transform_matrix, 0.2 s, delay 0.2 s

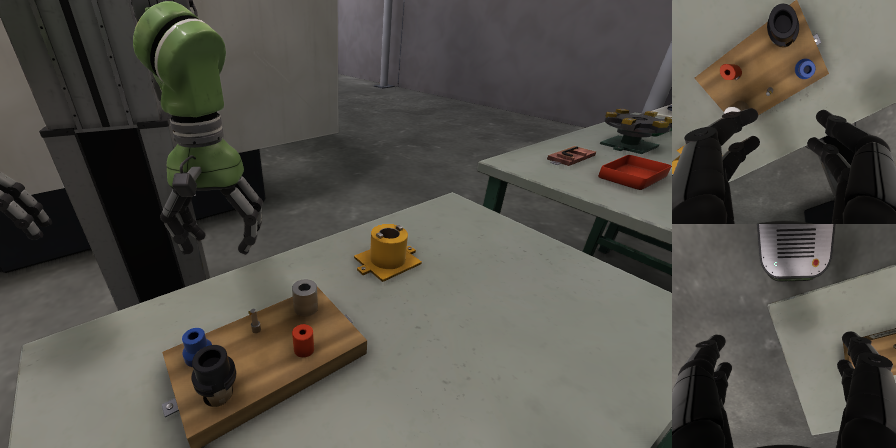R 381 -80 239, 0 0 -100, 0 100 0, 126, tips 18 -74 147, 18 74 147, -18 74 147, -18 -74 147. L 453 238 209, 0 0 -100, -30 -95 0, 65, tips 18 44 147, 18 -37 147, -18 -37 147, -18 37 147. Base. Camera 932 268 497, -82 26 -51, 30 95 -1
right matrix: -1.000 -0.001 0.000 0.381 -0.001 1.000 -0.001 -0.080 0.000 -0.001 -1.000 0.239; gripper: 0.126; thumb: 0.018 -0.074 0.147; index: 0.018 0.074 0.147; middle: -0.018 0.074 0.147; ring: -0.018 -0.074 0.147
left matrix: 0.954 -0.299 -0.003 0.453 -0.300 -0.954 -0.002 0.238 -0.002 0.002 -1.000 0.209; gripper: 0.065; thumb: 0.018 0.044 0.147; index: 0.018 -0.037 0.147; middle: -0.018 -0.037 0.147; ring: -0.018 0.037 0.147
base: 0.000 0.000 0.000

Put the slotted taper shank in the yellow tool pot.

right matrix: -1.000 -0.001 -0.001 0.381 -0.001 1.000 -0.001 -0.080 0.001 -0.001 -1.000 0.239
left matrix: 0.825 -0.564 -0.004 0.483 -0.564 -0.825 0.001 0.231 -0.003 0.002 -1.000 0.197; gripper: 0.039; thumb: 0.018 0.034 0.146; index: 0.018 -0.027 0.145; middle: -0.018 -0.027 0.145; ring: -0.018 0.027 0.145
